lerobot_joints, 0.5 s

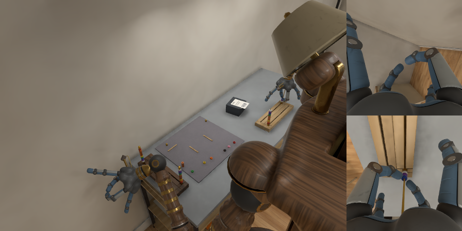R joints 93 75 -91 71 76 -84 24, 464 -866 915, 0 0 -100, 69 -72 0, 20, tips 0 -20 162, 117 0 176, 1 20 162, -117 0 176. L joints 68 22 -74 123 -43 -97 127, 646 508 1066, 43 83 -36, 79 -54 -28, 12, tips 0 16 163, 144 0 159, 0 -16 163, -143 0 160. Torso joints 392. Base. Camera -98 653 2023, 60 -49 -63, -69 -72 -10
{"right_j1.pos": 93.4, "right_j2.pos": 74.8, "right_j3.pos": -90.9, "right_j4.pos": 70.9, "right_j5.pos": 75.7, "right_j6.pos": -84.1, "right_j7.pos": 24.3, "right_grip.pos": 10, "right_thumb_x.pos": 0.0, "right_thumb_y.pos": -19.8, "right_thumb_z.pos": 162.1, "right_index_x.pos": 117.3, "right_index_y.pos": 0.3, "right_index_z.pos": 176.0, "right_middle_x.pos": 0.6, "right_middle_y.pos": 19.9, "right_middle_z.pos": 162.0, "right_ring_x.pos": -116.6, "right_ring_y.pos": 0.0, "right_ring_z.pos": 176.4, "left_j1.pos": 68.2, "left_j2.pos": 21.7, "left_j3.pos": -74.5, "left_j4.pos": 122.7, "left_j5.pos": -43.0, "left_j6.pos": -97.4, "left_j7.pos": 126.9, "left_grip.pos": 6, "left_thumb_x.pos": 0.0, "left_thumb_y.pos": 16.0, "left_thumb_z.pos": 162.6, "left_index_x.pos": 144.0, "left_index_y.pos": 0.2, "left_index_z.pos": 159.5, "left_middle_x.pos": 0.2, "left_middle_y.pos": -15.6, "left_middle_z.pos": 162.6, "left_ring_x.pos": -143.1, "left_ring_y.pos": 0.1, "left_ring_z.pos": 160.2, "t1.pos": 391.9, "forward.pos": 0.0, "left.pos": 0.0, "turn_left.pos": 0.0}

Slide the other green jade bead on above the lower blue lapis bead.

{"right_j1.pos": 93.9, "right_j2.pos": 75.9, "right_j3.pos": -89.7, "right_j4.pos": 72.3, "right_j5.pos": 76.3, "right_j6.pos": -85.8, "right_j7.pos": 24.8, "right_grip.pos": 12, "right_thumb_x.pos": 0.0, "right_thumb_y.pos": -21.3, "right_thumb_z.pos": 163.1, "right_index_x.pos": 144.5, "right_index_y.pos": 0.3, "right_index_z.pos": 158.7, "right_middle_x.pos": 0.6, "right_middle_y.pos": 21.9, "right_middle_z.pos": 163.0, "right_ring_x.pos": -144.5, "right_ring_y.pos": 0.0, "right_ring_z.pos": 158.9, "left_j1.pos": 68.2, "left_j2.pos": 21.6, "left_j3.pos": -74.5, "left_j4.pos": 122.7, "left_j5.pos": -43.0, "left_j6.pos": -97.3, "left_j7.pos": 126.9, "left_grip.pos": 6, "left_thumb_x.pos": 0.0, "left_thumb_y.pos": 16.1, "left_thumb_z.pos": 162.6, "left_index_x.pos": 146.3, "left_index_y.pos": 0.2, "left_index_z.pos": 157.3, "left_middle_x.pos": 0.2, "left_middle_y.pos": -15.3, "left_middle_z.pos": 162.0, "left_ring_x.pos": -146.9, "left_ring_y.pos": 0.0, "left_ring_z.pos": 156.5, "t1.pos": 392.0, "forward.pos": 0.0, "left.pos": 0.0, "turn_left.pos": 0.0}
